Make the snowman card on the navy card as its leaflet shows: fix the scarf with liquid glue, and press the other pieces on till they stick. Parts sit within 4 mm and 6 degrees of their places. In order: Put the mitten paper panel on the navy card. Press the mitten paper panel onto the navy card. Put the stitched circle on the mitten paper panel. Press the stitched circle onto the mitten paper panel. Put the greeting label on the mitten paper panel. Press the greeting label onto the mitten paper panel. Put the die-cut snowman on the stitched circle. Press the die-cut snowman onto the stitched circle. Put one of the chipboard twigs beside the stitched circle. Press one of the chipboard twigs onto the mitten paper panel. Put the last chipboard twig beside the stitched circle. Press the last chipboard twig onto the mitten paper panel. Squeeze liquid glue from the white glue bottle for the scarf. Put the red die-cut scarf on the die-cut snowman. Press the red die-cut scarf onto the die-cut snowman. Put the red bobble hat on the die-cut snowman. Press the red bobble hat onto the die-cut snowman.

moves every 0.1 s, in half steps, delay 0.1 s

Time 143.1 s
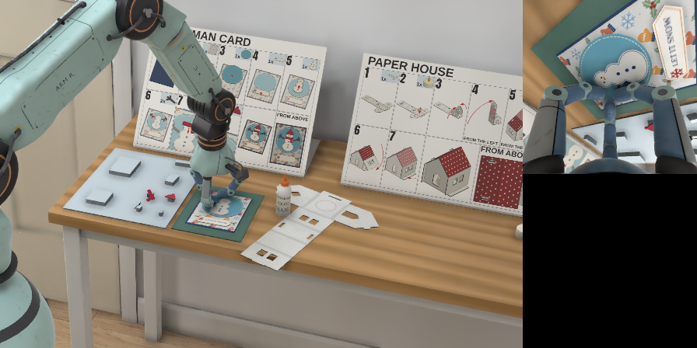C530 R491747653503599513404507472015t500484633i512507630m487508632e453620599

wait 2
R500498500i504504506
R499488498
R498482494i504504505
R498480490i502502501
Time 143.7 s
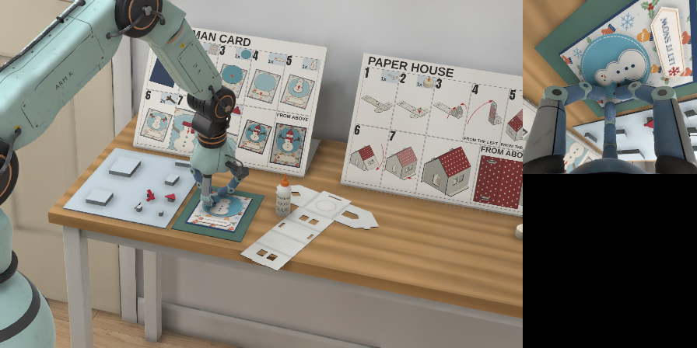C530 R491745652503599513404507472017t500484633i515510635m487508632e453619598

R499484492i499499498
R499488492i498498497
Ri498498497
hold
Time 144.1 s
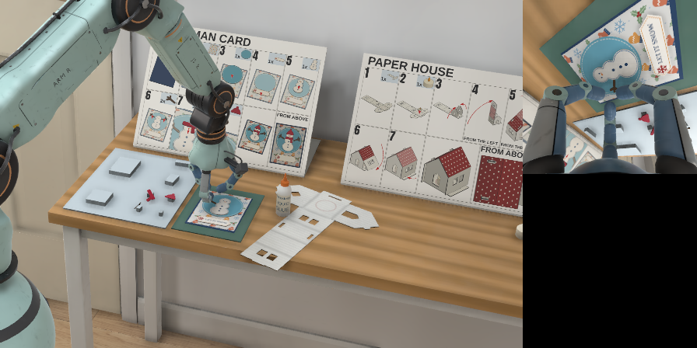C530 R490742650503599514404507472017t500484633i515509634m487508632e452615597

hold
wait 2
R497488499t500491500i507504500m492504501
R490478498500502500500
R473480492499516503500
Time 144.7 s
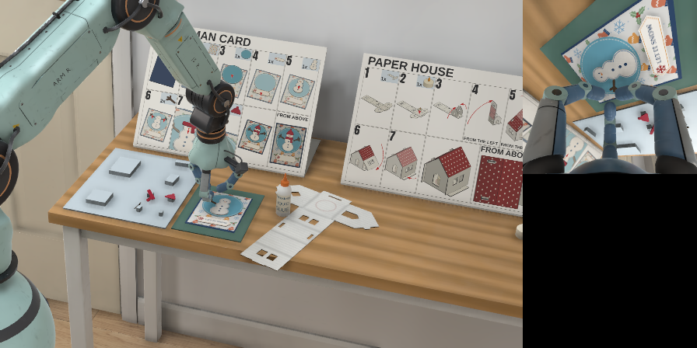C530 R490741650503599513404507472019t500482633i515509633m485509632e451614596

R455488486497534503500m497502500
R445492486498554505500
R445498486496568506500i501500500
R446500484494574507500
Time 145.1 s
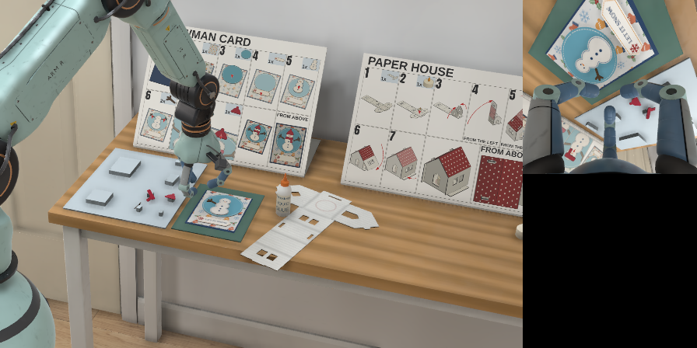C530 R481738648504599512400505497033t500475633i521512633m479512633e447608595

R446500484495574509500
R444500484497576508500
R444500484494576507500
R446500485494576507500
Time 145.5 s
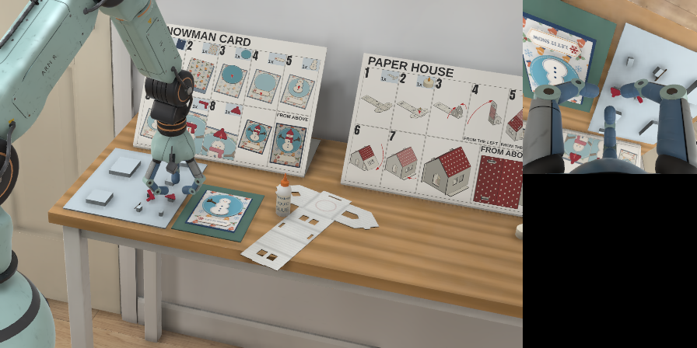C530 R469738644504600506414501551034t500475633i522512633m479513633e441605596

R446500485497574508500
R450502484497562508500
R460504486496546506500
R475504493497528503500
